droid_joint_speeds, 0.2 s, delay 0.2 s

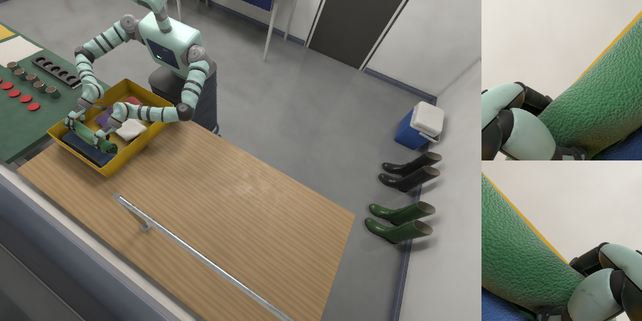R joints 75 42 -63 92 32 -78 101, 690 -104 886, 47 -1 -88, 88 -2 47, 23, tips 13 21 105, 18 55 106, 3 58 105. L joints 76 38 -63 88 32 -76 98, 694 75 885, 47 -1 -88, -88 2 -47, 23, tips 13 -21 105, 18 -56 105, 4 -56 105. Torso joints 178. Base. Camera 927 896 1832, -49 -20 -85, -51 85 10

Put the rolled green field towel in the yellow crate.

[-0.11, 0.02, 0.02, 0.19, -0.05, -0.15, 0.10, 0.90, 0.000, 0.000, 0.000, 0.000, 0.000, 0.000, 0.000, 0.000, 0.000, -0.12, 0.02, 0.01, 0.18, -0.06, -0.13, 0.10, 0.76, 0.000, 0.000, 0.000, 0.000, 0.000, 0.000, 0.000, 0.000, 0.000, 0.000, 0.000, 0.000, 0.00]
